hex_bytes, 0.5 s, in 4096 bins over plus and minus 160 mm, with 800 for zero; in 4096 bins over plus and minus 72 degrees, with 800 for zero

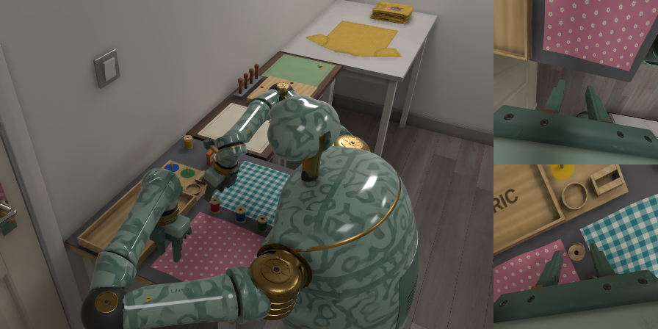R -87 932 1092, -25 95 19, 62 1 78, 48. L -180 873 796, 0 100 -1, 89 -1 -46, 36. Base. Camera 1004, 1 60 80, 100 -1 0

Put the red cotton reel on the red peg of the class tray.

76C7F39F07FD7FD7FF90C800800800800800800AD3800800800
